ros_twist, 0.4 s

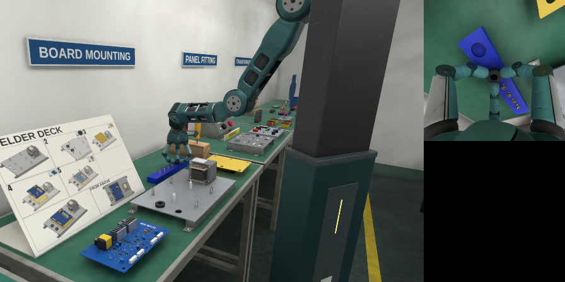R 494 195 828, 0 0 -100, -92 38 0, 24, tips 0 -20 136, 18 10 135, -17 10 136. Base. Camera -623 646 1270, 84 -47 -27, -47 -88 6

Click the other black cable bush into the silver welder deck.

twist: {linear: {x: -0.033, y: 0.013, z: 0.124}, angular: {x: 0.00, y: 0.00, z: 0.00}}
gripper: {position: 0.009}
thumb: {thumb_x: 0.000, thumb_y: 0.000, thumb_z: 0.000}
index: {index_x: 0.000, index_y: 0.000, index_z: 0.000}
middle: {middle_x: 0.000, middle_y: 0.000, middle_z: 0.000}
cmd_vel: {linear: {x: 0.000, y: 0.000}, angular: {z: 0.000}}
